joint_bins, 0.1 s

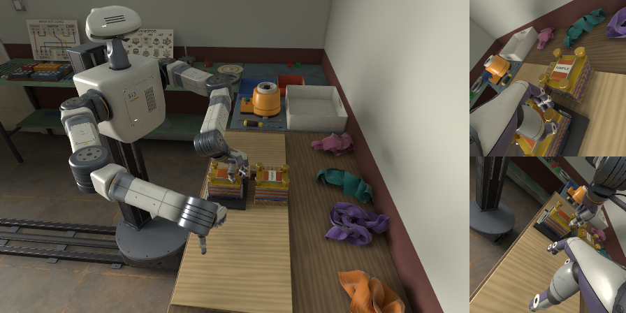R joints 91 34 -94 39 129 -101 -106, 628 -298 142, 0 1 -100, -41 91 0, 96, tips 15 -10 123, 24 103 125, 6 105 125, -10 40 66, -21 39 60. L joints 93 -11 -96 56 74 -116 141, 581 -44 133, 0 0 -100, -20 -98 0, 24, tips 15 -27 124, 24 -66 125, 6 -65 126, -10 -41 65, -21 -39 59. Torso joints 614. Base. Camera 963 -698 807, -41 68 -61, 86 50 -2

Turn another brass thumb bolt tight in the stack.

128 128 128 128 128 128 128 255 128 128 128 128 128 128 128 128 128 128 128 128 128 128 128 128 128 128 128 128 128 128 47 128 127 128 128 129 128 128 127 128 128 128 128 128 128 128 128 128 128 128
